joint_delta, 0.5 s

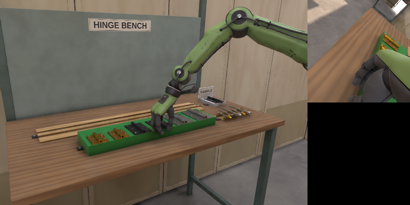R joints -55 137 82 16 124, 563 -420 49, -11 -6 -99, 96 24 -12, 21, tips 17 29 125, 24 64 125, 7 64 125, -10 40 66. Torso joints 652. Base. Camera 877 411 431, -29 -91 -29, -95 30 2

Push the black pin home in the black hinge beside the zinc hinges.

R537474538468484499t498501500i500500500m500500499r500500500 B500500500
